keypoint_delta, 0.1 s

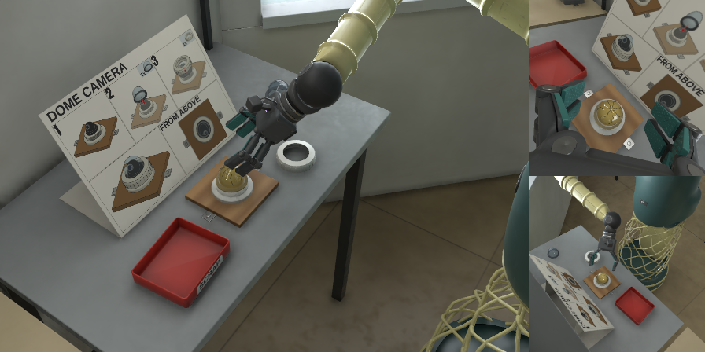R -72 884 915, -72 70 -1, -2 0 100, 102. Camera 1017, -1 73 69, 100 1 0

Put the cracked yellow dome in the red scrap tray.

R500505499498498500497499500
